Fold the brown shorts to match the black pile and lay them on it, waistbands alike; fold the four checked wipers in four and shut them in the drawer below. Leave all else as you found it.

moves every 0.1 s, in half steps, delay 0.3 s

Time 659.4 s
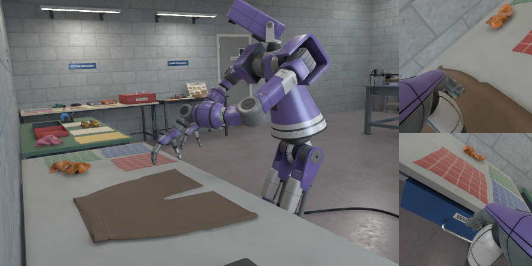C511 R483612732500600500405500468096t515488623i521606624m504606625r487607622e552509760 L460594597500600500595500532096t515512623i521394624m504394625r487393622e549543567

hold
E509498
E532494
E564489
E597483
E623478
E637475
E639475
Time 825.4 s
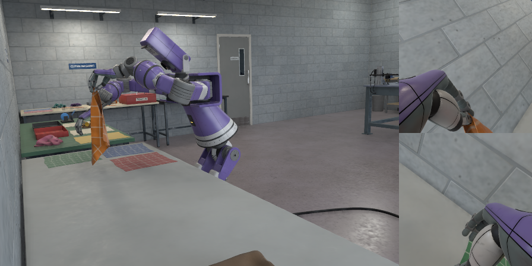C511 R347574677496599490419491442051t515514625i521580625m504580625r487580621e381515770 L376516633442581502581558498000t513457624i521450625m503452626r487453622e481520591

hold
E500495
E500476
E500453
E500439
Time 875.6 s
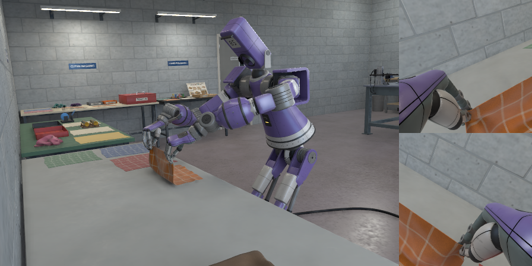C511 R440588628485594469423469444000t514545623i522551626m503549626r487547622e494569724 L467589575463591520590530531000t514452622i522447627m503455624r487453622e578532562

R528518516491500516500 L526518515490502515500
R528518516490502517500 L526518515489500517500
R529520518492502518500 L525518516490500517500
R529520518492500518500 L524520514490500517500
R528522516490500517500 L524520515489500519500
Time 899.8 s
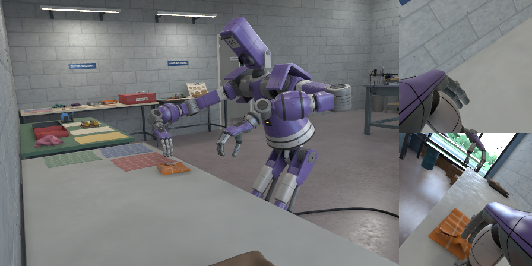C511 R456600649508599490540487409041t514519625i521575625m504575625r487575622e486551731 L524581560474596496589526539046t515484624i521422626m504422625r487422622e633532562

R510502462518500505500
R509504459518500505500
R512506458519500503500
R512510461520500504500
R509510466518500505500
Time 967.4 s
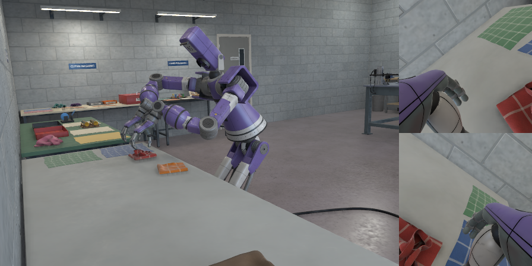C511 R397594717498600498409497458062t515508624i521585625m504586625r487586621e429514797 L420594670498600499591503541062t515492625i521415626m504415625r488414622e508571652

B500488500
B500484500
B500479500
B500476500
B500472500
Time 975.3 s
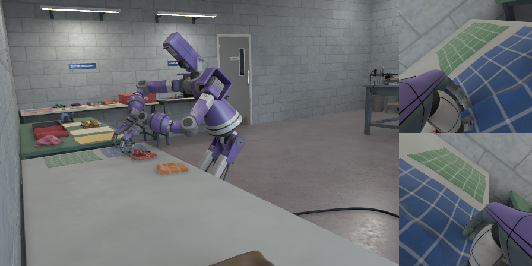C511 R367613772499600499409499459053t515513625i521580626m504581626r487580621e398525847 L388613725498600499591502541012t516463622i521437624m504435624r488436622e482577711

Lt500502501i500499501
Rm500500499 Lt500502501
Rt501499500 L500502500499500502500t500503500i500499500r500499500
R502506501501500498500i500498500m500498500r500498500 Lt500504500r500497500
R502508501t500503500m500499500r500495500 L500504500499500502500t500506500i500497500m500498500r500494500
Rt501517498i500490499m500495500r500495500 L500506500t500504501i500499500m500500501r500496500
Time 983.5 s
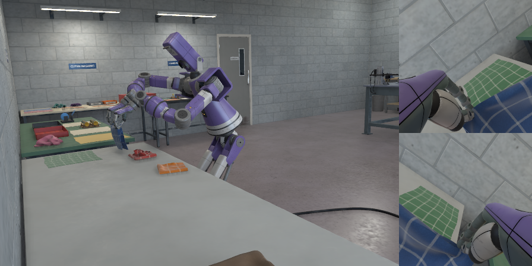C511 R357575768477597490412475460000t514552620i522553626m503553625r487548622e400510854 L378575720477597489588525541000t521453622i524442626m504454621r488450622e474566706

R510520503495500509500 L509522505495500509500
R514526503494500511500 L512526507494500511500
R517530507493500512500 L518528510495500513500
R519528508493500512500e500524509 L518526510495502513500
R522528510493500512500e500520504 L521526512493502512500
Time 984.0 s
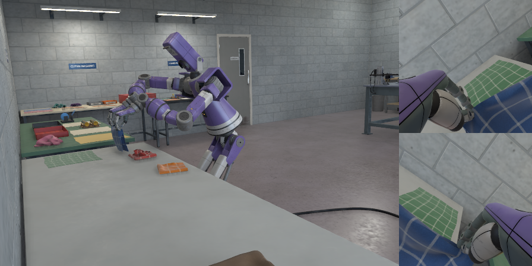C511 R359579768471595487414468461000t514552620i522553626m503553625r487548622e400515856 L380579721472595486586532540000t521453622i524442626m504454621r488450622e478570706

R526524510494500515500e501526507 L526524512492500514500
R528520511494500515500e501528510 L526520514494500515500
R529520514493500512500 L529520514495500513500
R530520516493500512500 L531520515495500513500
R531520515495500513500 L533520516492500514500
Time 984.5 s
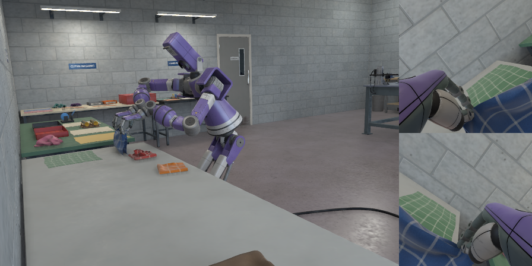C511 R365586771459589481419455463000t514552620i522553626m503553625r487548622e400522858 L386585724459589481581545537000t521453622i524442626m504454621r488450622e488578706

R530520512495500513500 L531520515492500514500e538518501
R529522514492500514500 L529520514493500512500
R529522514493500512500 L528522511495500513500
R529522514495500513500e508542507 L529522514495500513500
R529522514495500513500 L527522513493500512500
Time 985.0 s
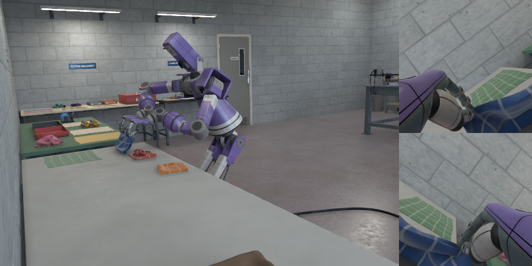C511 R372591774448582476425443466000t514552620i522553626m503553625r487548622e401530860 L394590728448582476575557534000t521453622i524442626m504454621r488450622e498583707

R527522513493500512500 L527522513493500512500
R527524513493500512500 L527524513495500513500
R527524513495500513500e509540500 L527522513495500513500
R528522511495500513500e512544502 L527522513493500512500
R528522511493500512500e514542503 L529522514493500512500
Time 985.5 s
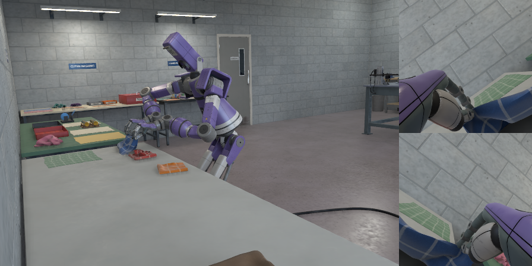C511 R380596778439574472433432470000t514552620i522553626m503553625r487548622e403540861 L401596731439574472567567530000t521453622i524442626m504454621r488450622e509588709

R527520513493500512500e516540504 L528522511495500513500
R529522514496500511500e519544508 L527522513496500511500
R529522514496500511500e522544510 L529522514494500511500
R527520513494500511500e526542512 L527520513494500511500
R526518512494500511500e526540512 L526518512495500509500
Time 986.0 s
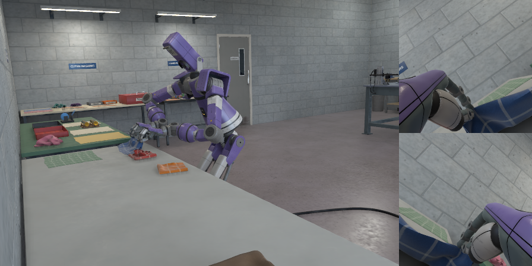C511 R387602781431565468441424473000t514552620i522553626m503553625r487548622e407552862 L408601734431565468559576527000t521452622i524442626m504454621r488450622e518591712

R524518511495500509500e524534511 L524516511495500509500
R519514511496500507500e518526505 L520514509498498508500
R514510508497500505500 L515510506499500506500
L507506504
R502502501
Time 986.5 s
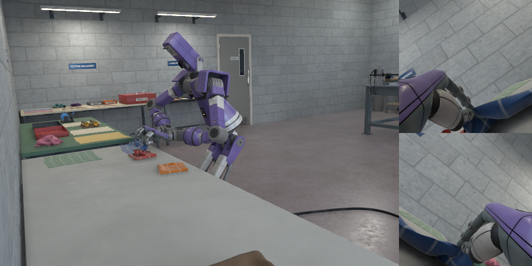C511 R394606784425557465448418477000t514552620i522553626m503553625r487548622e413561865 L415606737426557466552582524000t521452622i524442626m504454621r488450622e524592714

hold
hold
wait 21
Rt504519489i497481491m502492496r500501500 Lt499476487i496522490
Rt503507496i498491495m502498498r500507501 Lt497489494i496513494m500494502r499494500
Rt501486503i499505499m501508500r500513500 Lt497509501i500500498m500486503r500490500
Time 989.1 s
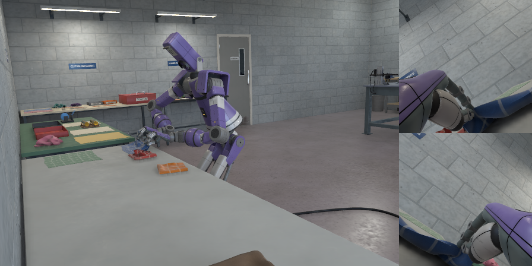C511 R395607785425556465449417477000t514552620i522553626m503553625r487548622e414562864 L416606738425556466551583523000t521452622i524442626m504454621r488450622e525592714

Rt500475505i499512500m501513501r500516501 Lt496521503i503492499m500483504r500487500
Rt500474505i500512500m500513501r501510499 Lt495524503i502492499m500483503r501492499
Rt500485502i499509500r500508499 Lt498515502r500491500
Rt500496500i499503500m500502500 Lt499505501i500498501m500496501
hold
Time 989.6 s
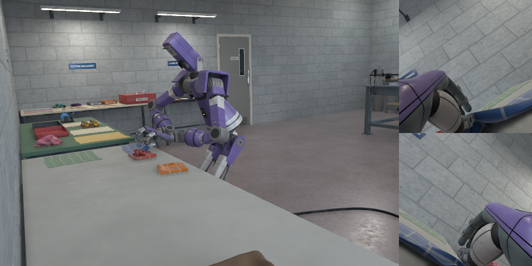C511 R395607785425556465449417477019t515531624i522564625m504565625r488564622e414562864 L416606738425556466551583523018t515469624i521435625m504437625r488438621e525592714

Lt500499500r500499500
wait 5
R504500502 L504500502
R517500507e512510511 L517500507
R527498513502500501500e519516519 L529498514500498500500
R533496516e519512519 L536496517
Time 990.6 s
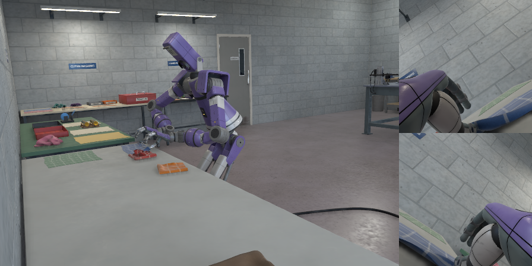C511 R395607785425556465449417477026t515526624i521567625m504567625r487568621e414562865 L416606738425556466551583523026t515474624i521433626m504432626r487432622e525592715

R526488514501500498500t500498500i500502500m500501500r500501500e515504519 L529488514501498498500t500501500i500499500m500499500r500499500
R509472505504500489500 L511474506504500489500
R489458496510500482500t500497500i500503500m500503500r500502500 L493458496508500481500t500503500i500497500m500498500r500497500e484496487
R475446491512500479500 L480446491510500478500r500498500e466496486
R470448488511500476500t500497500i500502500m500503500r500503500 L474448490510500478500t500502500i500497500m500497500r500498500e456498492
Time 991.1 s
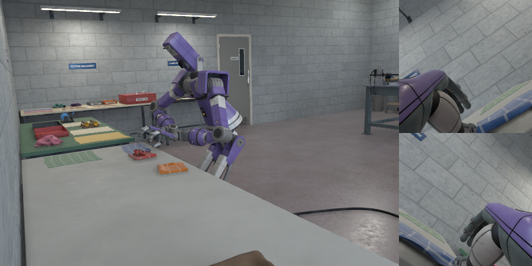C511 R401605788426558466448418476027t515526624i521568625m504568625r487569621e417563870 L423605741426558465552582524027t515474624i521432626m504432626r487432622e530592715

R465456485510498478500t500498500 L468456487512498479500t500502500r500498500e449498497
R460468485509496480500t500497500i500503500m500503500r500503500 L465468485512496479500t500502500i500498500m500497500r500497500e444498499
R455472482512496479500i500502500m500502500 L459472482512496479500t500502500i500498500e437496498
R451472478512496479500t500497500i500503500m500503500r500503500 L455472478510496478500t501503500i500498500m500498500r500498500e431492497
R445476475510496478500 L452476476510496478500i500498500m500498500r500498500e428486497
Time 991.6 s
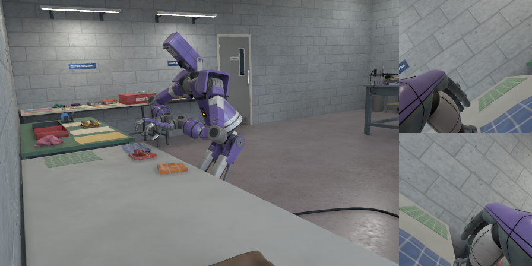C511 R394593785439574472433433468034t515522624i521571625m504572625r487572621e413551874 L417593739440574471567567532034t514478624i521429626m504429626r487428622e518591713

R444480474510498478500t500497500i500503500m500503500r500503500 L450478475511498481500t500503500i500498500m500498500r500498500e431482497
R445482472511498481500 L448480474511498481500i500497500m500498500r500498500e433480498
R443484471511496481500t500497500i500503500m500502500r500502500 L446484473512496479500t500503500m500498500r500498500e431476501
R442488473510496478500 L447490471512496479500i500498500m500497500r500497500
R444492474510496478500t500498500i500502500m500502500r500502500 L449492472511496481500t500502500i500498500
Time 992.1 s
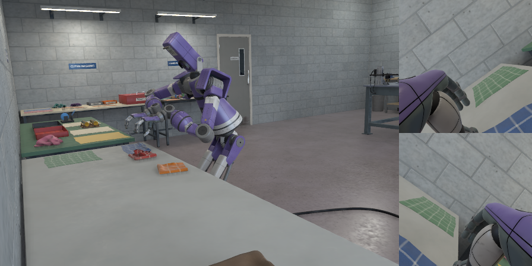C511 R381587779456587479422451460042t515518624i521575625m504576625r487576621e408540872 L405587733456587477577549540041t515481624i521425626m504425626r487425622e499588712

R448496474508498481500 L453496474509498484500t500502500m500498499r500498500
R451500473508500486500t500498500i500502500m500502500r500502500 L452498476507500488500t500503500i500497499m500498499r500498500
R451502473507500488500 L453502474507500488500t500502500
R448504474507500488500t500498500i500502500m500502500r500502500e484486459 L453504474507500488500t500502500i500498500m500498500r500498500
R448506474506500489500e485484457 L454506475507500488500
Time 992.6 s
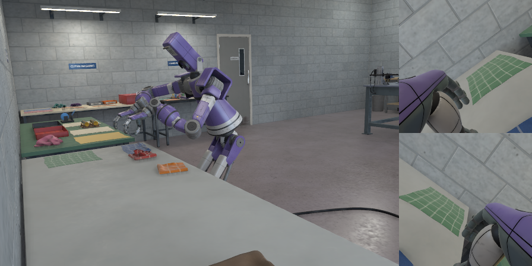C511 R366585772474595486416470454048t515516624i521578625m504579626r487579621e403535864 L392585726474595485584530546047t515484624i521422626m504422625r487421622e484581713

R449506472506500489500t500498500i500502500m500502500r500502500 L454506472507500488500t500502500i500498500m500498500r500498500
R451510473507500488500 L453510474506500489500i500499500
R451512473507500488500t501498500i500502500m500502500r500502500 L453514474506500489500t500502500i500498500m500498500r500498500
R453516474506500489500 L457514474506500489500i500499500
R459514475505500491500t500498500 L461514476507500492500i500499500
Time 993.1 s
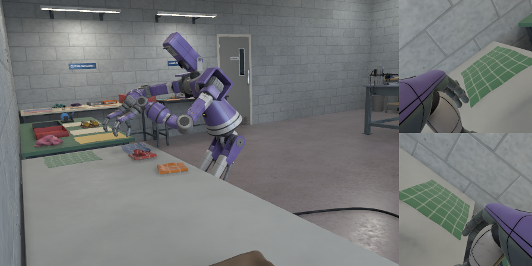C511 R353587764485599492414483453053t514513624i521581625m504581626r487581621e399532851 L379587719486599492587516547053t515487624i521419625m504419625r487419622e473573715

R469512481504502493500t500499500 L468512483504500493500t500501500
R477510488503502495500 L479510488503500495500
L489504494
hold
R500500500
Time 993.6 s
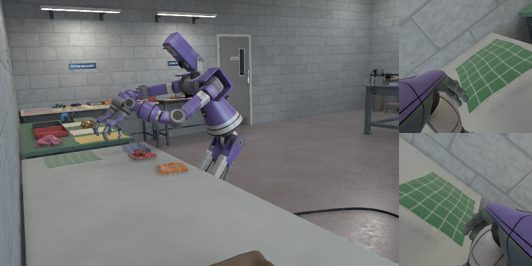C511 R342591758495600497412494452057t515511624i521583625m504583625r487583621e398533839 L369591713495600497588506548056t515489624i521417625m504418625r487417622e464565718

hold
hold
hold
hold
B505500500
B516500500
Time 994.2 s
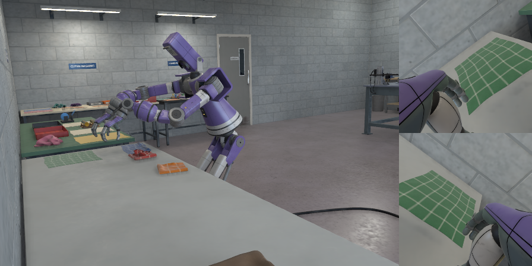C511 R341591758495600498412495453057t515511624i521583625m504583625r487583621e398533838 L368591713495600497588505548056t515489624i521417625m504418625r487417622e464565718

B530500500
B543500500
B552500500
B558500500
B561500500
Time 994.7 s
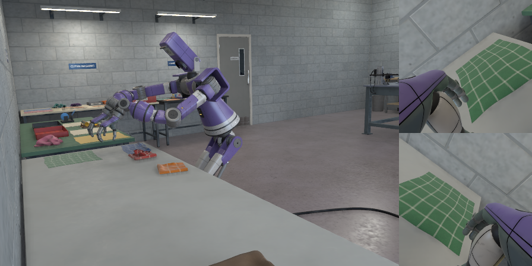C511 R331591753495600497412494453057t515511624i521583625m504583625r487583621e387533833 L358591707495600497588506548056t515489624i521417625m504418625r487417622e454565712

B559500500
R498502499 B553500500
B544500500
B533500500
B520500500
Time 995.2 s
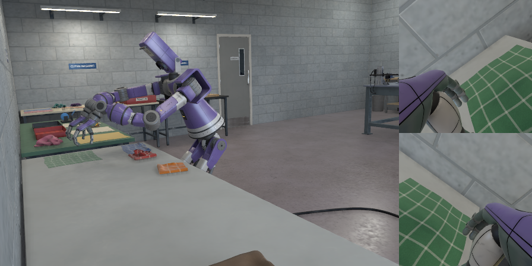C511 R303592737496600498412495453057t515511624i521583625m504583625r487583621e360533818 L330592692496600497588505548056t515489624i521417625m504418625r487417622e426565697

hold
hold
hold
hold
hold
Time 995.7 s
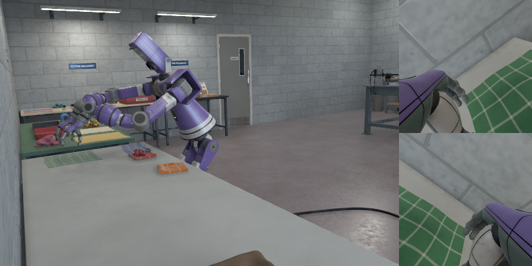C511 R295591732495600498412495453057t515511624i521583625m504583625r487583621e351533813 L322591687496600497588505548056t515489624i521417625m504418625r487417622e418565692

hold
hold
R502506501 L499506502
R499514502501500498500 L496514503
R496522503 L495522502501500498500
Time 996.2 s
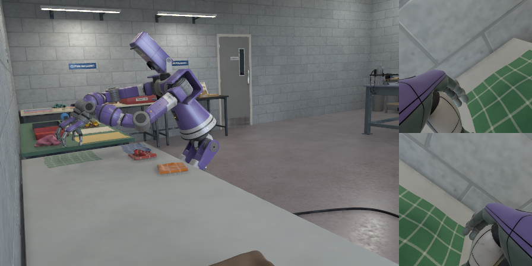C511 R295591733495600498412495453057t515511624i521583625m504583625r487583621e351533813 L322591688495600497588505548056t515489624i521417625m504418625r487417622e418565692

R498526504501500498500 L494526503
R498530504501500498500 L494530503501500498500
R498532504502500496500 L495534504502500496500
R499534502 L495534504
R499532502501500498500 L496534503501500498500
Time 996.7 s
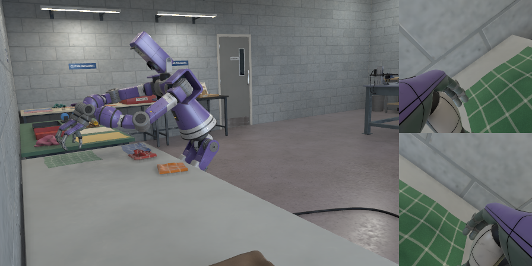C511 R295597733497600498412496453057t515511624i521583625m504583625r487583621e352536812 L321597688497600498588504548056t515489624i521417625m504418625r487417622e417565694

R500534500501498498500 L497534501
R500534500501500498500 L498534499
R500532500501500498500 L500532500
R499528502 L499528502
R500524500 L500526500501500498500
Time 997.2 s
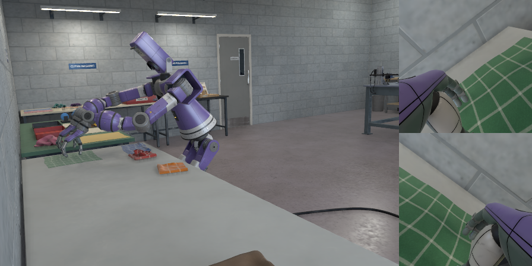C511 R295607734499600500412499452057t515511624i521583625m504583625r487583621e352540810 L320606689499600499588502548056t515489624i521417625m504418625r487417622e417567697

R500518500 L500516500
L500508500
R500502500
hold
hold
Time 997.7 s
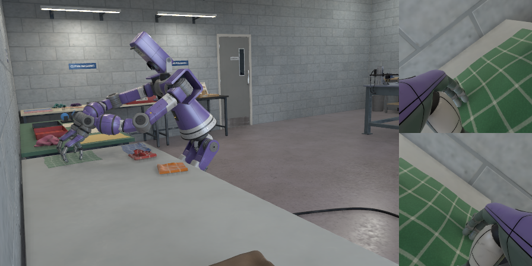C511 R294612734500600500412500452057t515511624i521583625m504583625r487583621e353543808 L320612689499600499588501548056t515489624i521417625m504418625r487417622e417568698

R500502500 L501502498
R500504500 L501504498
R500506500 L500508500
R500508500 L500508500
R500508500 L500508500
R500510500 L500510500t501500500
hold
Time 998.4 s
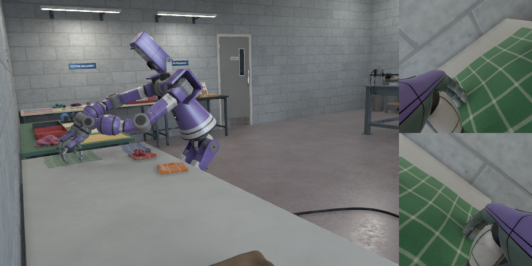C511 R294613734500600500412500452057t515511624i521583625m504583625r487583621e353544808 L320613689499600499588501548057t514489624i521417625m504418625r487417622e417568698

R500510500m500501500
L500510500
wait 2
Ri500501500 Lt502500500
Rm500502501 L500510500500500500500
Rt500504500i500498500m500500501r500496500 Lt501496500i500502500m500501500r500505500
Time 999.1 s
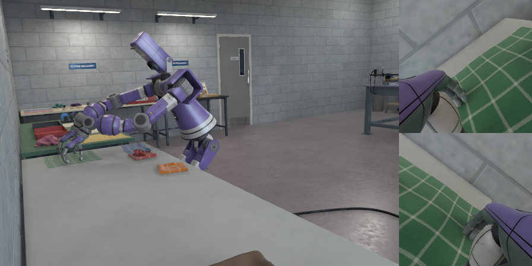C511 R294613734499600500412499452057t515510624i521582625m504582625r487583621e353544808 L320613689499600500588501548057t514489624i521417625m504418625r487417622e417568698

Rt501513500i500493500m500497500r500494500 Lt501487500i500507500m500503500r500506500
Rt501521498i500489499m500495499 Lt502478497i500512499m500506499
Rt501521497i500489499m500493499r500496500 L501512498t502478496i500512498m500507499r500503500
Rt501519496i500489498m500491499r500494500 Lt502480496i499512498m500509499r500506500
R502510501t500507499r500493500 Lt500494499i500507499r500507500
Rt500500501i500497500m500496500 Lt499515504i500494502m500500502r500501500
R500500500500500500500t499492502i500503501m500501501r501500500 L500500500500500500500i500490502m500496502r500497500
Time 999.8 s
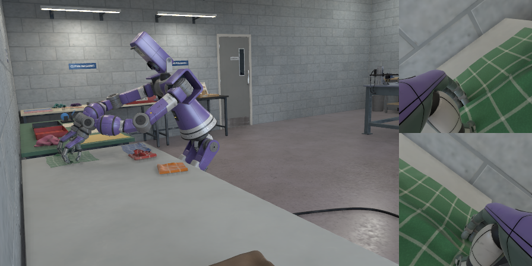C511 R294613734499600500412499452023t516534621i521570624m504574624r487575621e353544807 L319614689499600499588501548022t516465621i521431624m504426624r487425622e417568698

Rt499486503i500507502m500503502r500504500 Lt499514502i500489502m500496502
R498502499t499486502i500507501m500503501 Lt499509501i500496501
Rt500488502i500505501m500503501r500503500 Lt499507501i500501500
Rt500490501 Lt500506501i500503500
hold
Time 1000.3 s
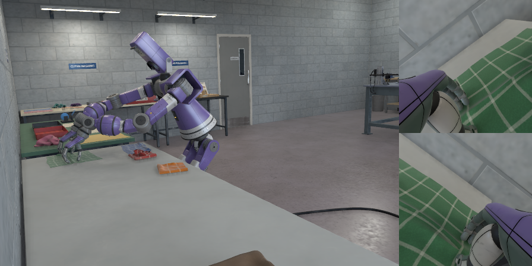C511 R294613734499600499412499452032t515525624i521572625m504573625r487574621e353544808 L319613689498600499588502548040t515479624i521423626m504425626r487425622e417568698

Rt500494500 L500506500
hold
hold
Rt500499500 Lt500502500
Rr500497500 Lt500499500i500501500m500501500r500501500
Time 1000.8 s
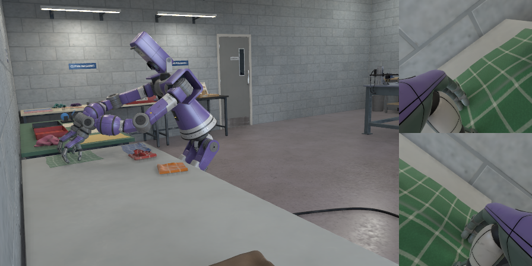C511 R294613734499600499412499452043t515516624i521575625m504574625r488575621e353544808 L319613689499600499588501548042t515482625i521426626m504425626r487425622e417568698

R500508500t501510499i500495499m500497499r500494500 L500508500499500502500
Rt502522496i500488498m500494499 Li500502500r500504500
R500510500t503533491i499482496m500490498 L501510498t501489498i500507499m500504499r500507500
Rt503530489i499483495m500489497r500496500 L501510498t502477495i500513497m500507498
Rt502518493i500487496m500491498r500494500 L501510498499500502500t501499500i500502500m500502500r500502500
R502506501t501508498i500491498m500494500r500493500 Lt500502502i500500501m500504501r500502500
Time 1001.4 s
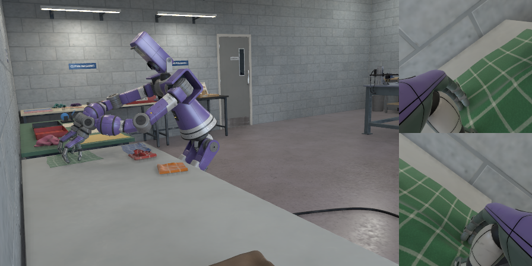C511 R294613734499600499412499452013t516537620i521563623m504568624r488569621e354544807 L319613689498600499588502548037t514480624i521429626m504427625r487429622e417568698

R502508501499500502500t500505500i500493499r500494500 L502508501t500500501i500501500m500501500r500504500
Ri500491498m500497500r500495500 Lt502483495i500511497m500505498
Rt499503500i500492498m500498500r500495500 Lt503470488i499518494m500509497r500504500
R500512500t499502500i500492498m500498500r500496500 L499510497t503474489i499516495m500509498r500503500
Rt499502500r500497500 Lm500506499r500504500
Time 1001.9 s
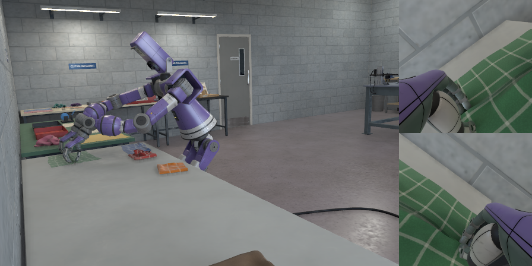C511 R294614733498600498412497452000t517546619i521559624m504558623r488560621e354545808 L319613689497600499588503548014t516465622i521438624m504434624r487435622e418569698

Rt500509497i499489497m500496500 L501508498t502483492i500513496m500504499r500504500
Rt500511496i499488496m500496499r500499500 L501510498500500500500t502481491i500515495m500504499r500504500
R501512503t501517492i499484494m500493498r500498500 Lm500504499r500504500
R501512503502500501500t502519490i499482493m501493497 L500512500498500499500t502480490i499517494m501505499r500503500
Rt502520490r500498500 L502512501498498499500t503480490r500503500
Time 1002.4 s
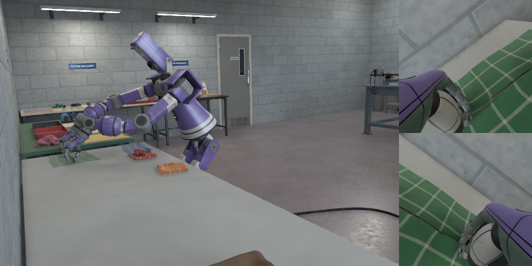C511 R294613733498600498412497452000t517545620i521558624m504556624r488556621e354545808 L319614689496600499588504548000t517455620i521443624m504443622r487441622e418569698

R501512503500500500500i499481492m501494497 Lt503479490i500519493m500505499
Rt502521489i499480492m500493497r500498500 Lt503478489r500502500
R502510501 Li499520492m500506498r500502500
Rt501521489m500494498 Lt502478488m501507497r500502500
Rm500493497r500499500 Lr500502500
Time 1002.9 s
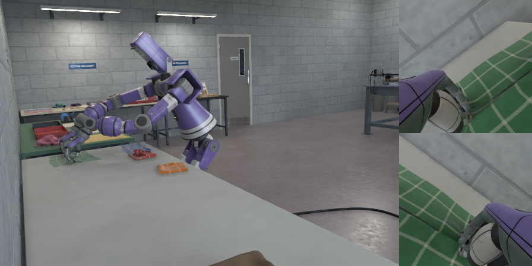C511 R294613733497600498412496452000t519546620i525557625m505553623r488553621e354545809 L319613688495600497587506548000t518454620i525444625m504444623r487445622e418569698

Rt501521489i491483493r500498500 Lt501478488
R499512502m501493497 Li491516493m500508497
Rt502521489i494481492
Rt503521489i499478490r500499500 Li494519492r500501500
Rm501493497 L502514492499500497500t505478489i499521491
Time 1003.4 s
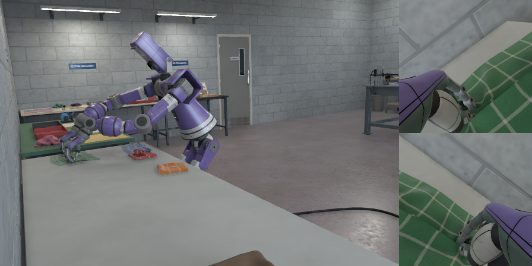C511 R294613733497600497412496452000t516548620i520557626m503552623r488551621e354545808 L319613689495600498588506548000t517453620i526444625m505445624r487448622e418569698

hold
Lt505477488i500523490m501508496
Rm500494497r500499500 Lm501509496r500501500
hold
Rt500520489
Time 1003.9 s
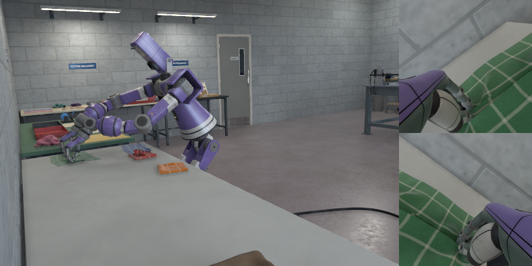C511 R294613733496600497412496452000t519549620i525558626m504551623r488550621e354545809 L319613689494600498588506548000t516452621i524444626m504445625r487449622e418570698

Rm501493497 Lt505477487
Lr500501500
Ri494477490
hold
R501514503
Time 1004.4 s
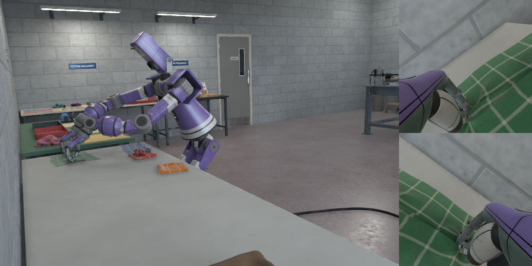C511 R294613733496600497412496452000t519550620i526558626m504551624r488549621e354545809 L319613689494600498588506547000t513452621i519443626m505444625r487450622e418569698

Rt502521488i497476489 Lm500510495
hold
Rr500499500 Li501524489
L498502499500500500500t506478488i501523490m501509495
Lt504489495i501515494m501505497r500496500
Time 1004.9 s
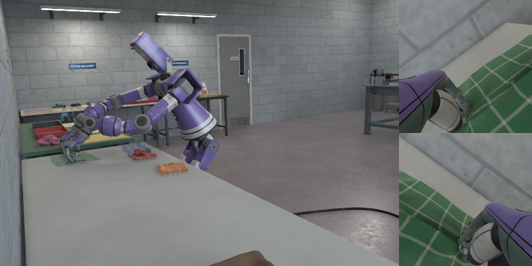C511 R294613733496600497412496452000t518549620i523558626m504551624r488549621e354545809 L319613689494600498588506547000t513452621i519442626m504444625r487450622e418569698

Lt502505502i502504498m500500499r500492500
Lt502513504i501498499m500497500r500490500
Lt501515504m500497500
Lt501512503i500497500
Li500499500m500499500
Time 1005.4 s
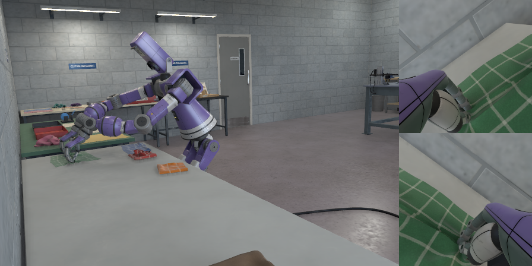C511 R294613733497600497412496452000t518549620i523558626m504551624r488548621e354545809 L319613689494600498588506547000t515457623i521443625m504443625r487443622e418570698

Lt500505501
L502506501501500498500t500508500i500496500m500496500r500496500
L509506500502500492500t500510500i500495500m500495500r500495500
L513504500503498490500t500508500i500497500m500497500r500497500
L512502502502498492500t500512499i500493500m500494500r500494500
